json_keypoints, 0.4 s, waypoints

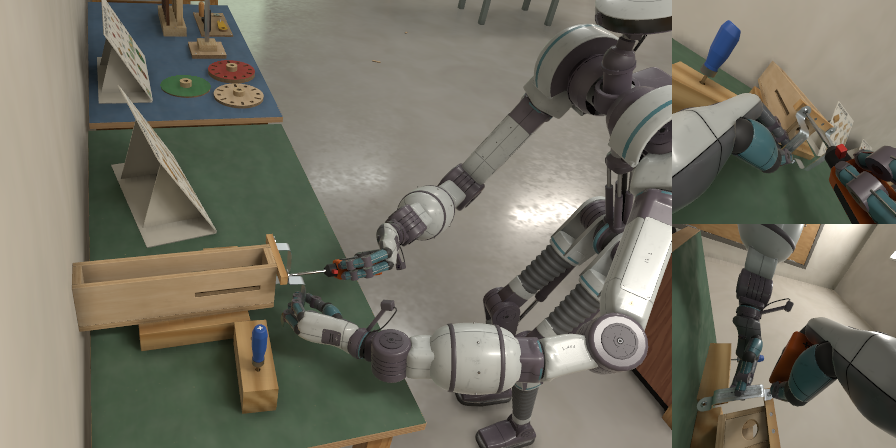R 768 191 969, 97 18 -17, -8 86 50, 36, tips 25 30 154, 30 87 155, 5 86 154. L 859 212 899, 11 -96 -25, -99 -10 -5, 2, tips 22 -47 153, 30 -69 155, 6 -69 154. Base. Camera 1146 1197 1888, -26 -76 -60, -97 23 13
{"right": {"points": [652.1, 169.3, 989.2, 770.5, 167.4, 955.2, 766.2, 215.4, 983.2], "thumb": [25.4, 30.2, 153.5], "index": [30.4, 86.7, 154.7], "middle": [5.0, 85.9, 153.8]}, "left": {"points": [845.4, 327.5, 928.4, 848.3, 210.9, 898.1, 869.7, 213.2, 899.2], "thumb": [21.5, -46.6, 153.1], "index": [29.5, -68.7, 154.8], "middle": [5.8, -68.6, 154.1]}, "base": [0.0, 0.0, 0.000]}

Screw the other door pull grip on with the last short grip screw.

{"right": {"points": [654.3, 168.7, 990.5, 772.1, 173.7, 960.1, 769.0, 208.2, 980.7], "thumb": [29.4, 58.2, 145.5], "index": [29.6, 69.3, 150.3], "middle": [5.6, 79.9, 152.6]}, "left": {"points": [846.0, 328.4, 928.3, 849.7, 211.8, 898.2, 869.5, 213.9, 899.2], "thumb": [21.7, -69.5, 144.2], "index": [29.3, -53.0, 148.7], "middle": [6.5, -61.7, 150.9]}}
